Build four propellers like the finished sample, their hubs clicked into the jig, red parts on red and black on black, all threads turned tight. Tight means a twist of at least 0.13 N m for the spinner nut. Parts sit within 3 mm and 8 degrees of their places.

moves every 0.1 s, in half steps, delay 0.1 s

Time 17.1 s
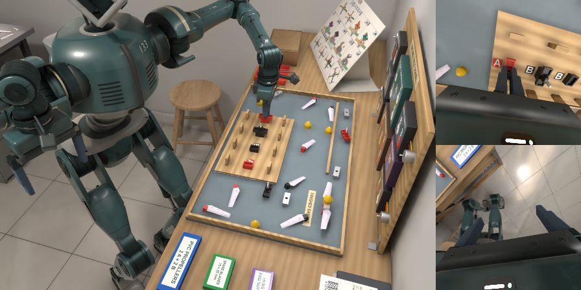C541 R416638388500600500435500424110e347610375 L538695514501600500469500405007e514624585

hold
hold
L500496500500500502510
L500496500500500502509
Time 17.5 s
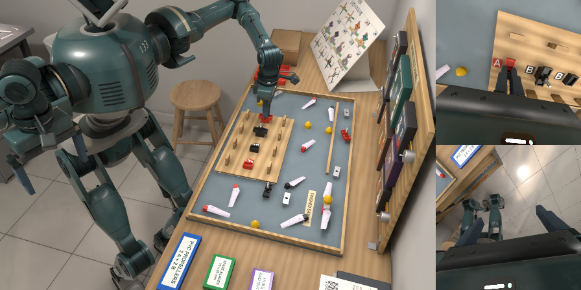C541 R416637388500600500435500424110e347610375 L538695514501600500469500405007e514624585

hold
hold
L500498500
L500482500
L500464498
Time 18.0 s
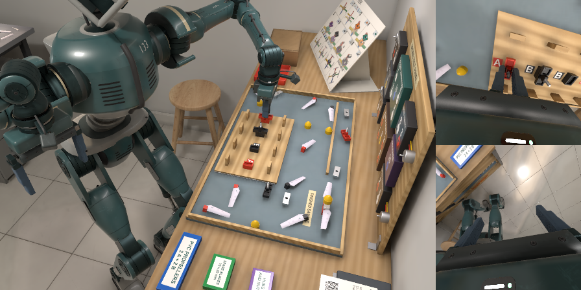C541 R416637388500600500435500424110e347610375 L538694514500600500469500405016e514624585

L499452486500504500500
L498450468500512500500
L495462430500532500500
L492476396500554500500
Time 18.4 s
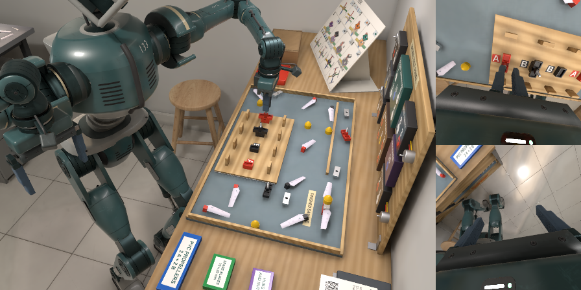C541 R416637388500600500435500424110e347610375 L538685511500600499466499406016e515624583

L490488376500570500500e592504393
L492496370500578500500e585500379
L490502368500580500500e574496370
L490504368500580500500
